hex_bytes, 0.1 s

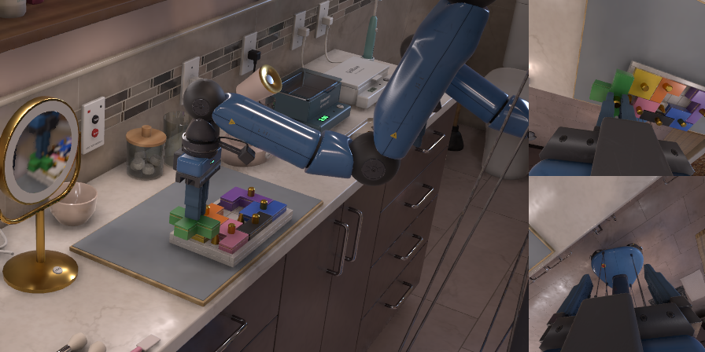R 390 791 1824, 0 100 0, 79 0 62, 94. L -49 805 1459, 0 100 0, 36 0 93, 14. Base. Camera 1783, 4 44 90, 99 -10 0

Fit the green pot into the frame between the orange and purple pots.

80080080080080080000080F8A68038038039AFFFF800800800
